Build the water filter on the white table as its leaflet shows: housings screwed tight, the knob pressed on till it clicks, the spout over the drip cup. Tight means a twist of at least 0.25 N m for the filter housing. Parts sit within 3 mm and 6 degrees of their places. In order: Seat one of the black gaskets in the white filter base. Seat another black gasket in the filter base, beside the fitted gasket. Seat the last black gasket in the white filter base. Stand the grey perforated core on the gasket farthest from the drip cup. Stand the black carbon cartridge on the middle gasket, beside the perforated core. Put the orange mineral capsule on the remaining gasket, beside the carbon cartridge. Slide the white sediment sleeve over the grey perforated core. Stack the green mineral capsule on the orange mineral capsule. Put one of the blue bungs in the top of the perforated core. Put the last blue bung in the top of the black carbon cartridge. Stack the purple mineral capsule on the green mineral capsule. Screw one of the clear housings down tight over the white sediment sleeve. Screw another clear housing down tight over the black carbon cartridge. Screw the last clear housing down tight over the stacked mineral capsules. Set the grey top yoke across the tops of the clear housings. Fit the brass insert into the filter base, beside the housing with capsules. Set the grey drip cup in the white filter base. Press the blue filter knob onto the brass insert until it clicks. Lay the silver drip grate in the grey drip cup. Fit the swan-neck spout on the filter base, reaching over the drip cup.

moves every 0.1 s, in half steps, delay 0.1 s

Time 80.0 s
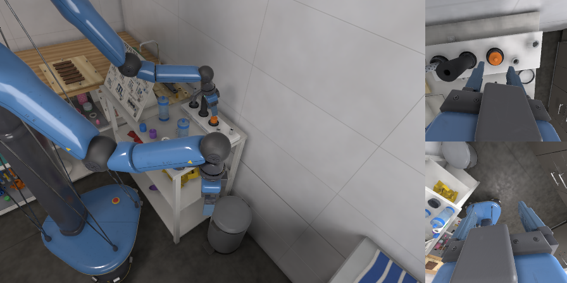C546 R511669349500600500503500400094e436635359 L519702497524597509535500406052e428638481

L429446441497524510500
L427464431497528513500
L425482424497530513500
L426494420497530513500
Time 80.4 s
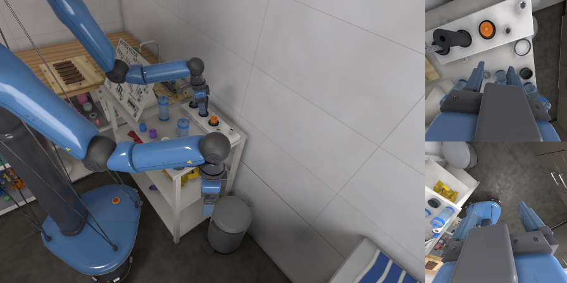C546 R511669349500600500503500400094e436635359 L504692483517598503516500401052e416644477

L427504418499530514500
L427508418500530516500
L427508418500528513500
L428508417500526513500
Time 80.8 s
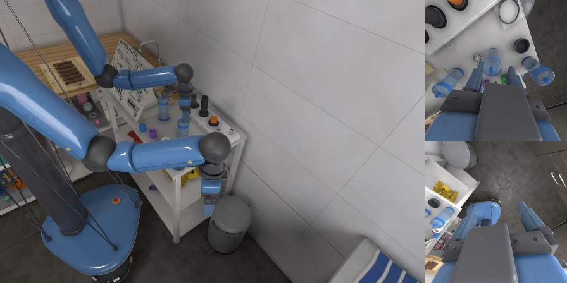C546 R511669349500600500503500400094e436635359 L488692465508600500493501400052e406648473

L428512417501524511500
L430516421501518508500
L442524435501512506500
L456528449
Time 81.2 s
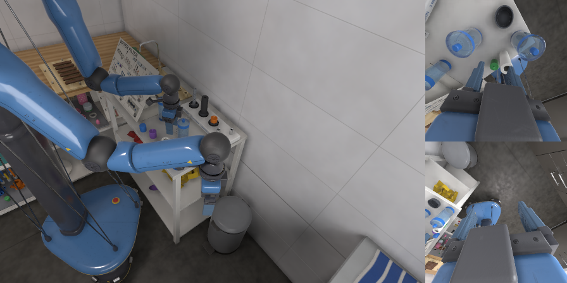C546 R511669349500600500503500400094e436635359 L472695448501600501478501402052e397650470

L474526469499502502500
L488522486
L497512495
L498504499
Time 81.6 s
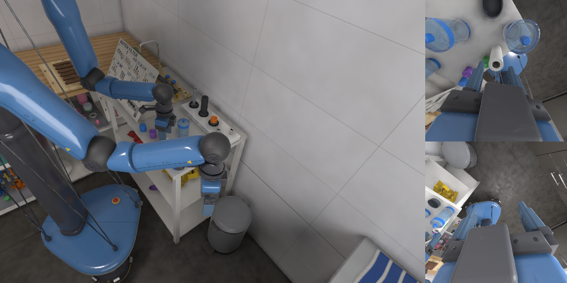C546 R511669349500600500503500400094e436635359 L467700442500600501476501403052e393651469

hold
hold
hold
L500514500
L502530501
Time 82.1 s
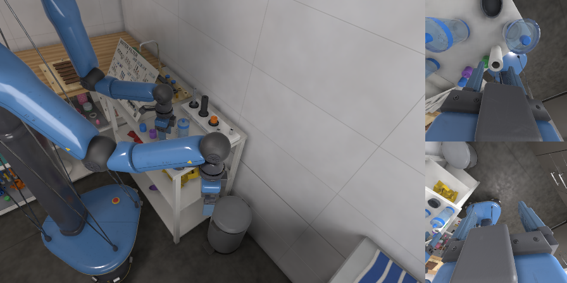C546 R511669349500600500503500400094e436635359 L467701442500600500476500403052e393651469

L502546501
L500556500
L500546500
L500528500500500500473
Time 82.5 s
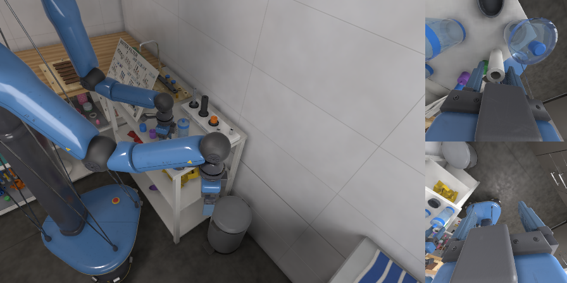C546 R511669349500600500503500400094e436635359 L467712442500600500476500403052e392651469

L500512500
L500504500
hold
hold
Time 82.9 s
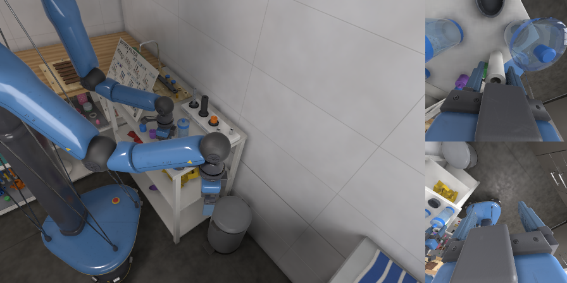C546 R511669349500600500503500400094e436635359 L468715442500600500476500403046e393651469

hold
hold
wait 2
L499484502
L499464504500498500500
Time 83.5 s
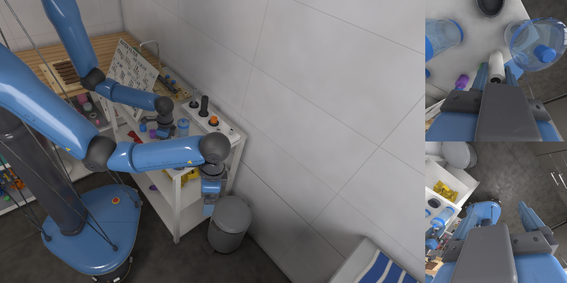C546 R511669349500600500503500400094e436635359 L467714442500600500476500403036e393651469

L498444522500492500500
L501430544500488500500
L501434572499482502500
L502446597499478502500
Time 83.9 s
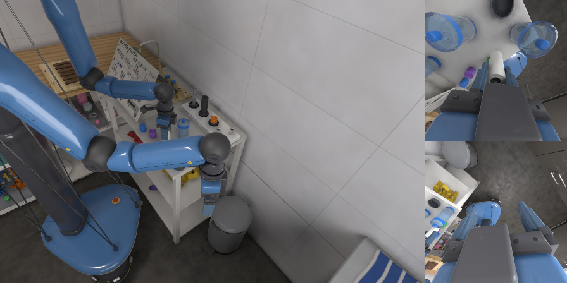C546 R511669349500600500503500400094e436635359 L468701449500600500483500401036e391651471

L505456609502474501500
L511462611503470500500
L516464611501468498500
L520466609503468497500
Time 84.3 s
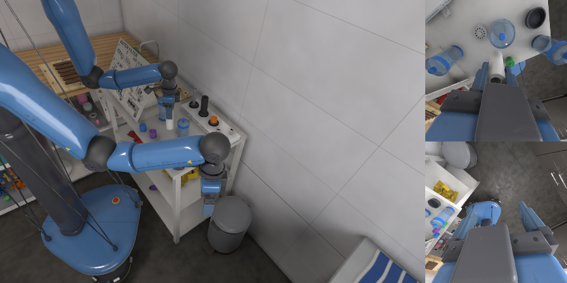C546 R511669349500600500503500400094e436635359 L469691473500600499504499400036e391651474

L526466608503468493500
L532464607503468487500
L536464608503470490500
L540464607503470497500
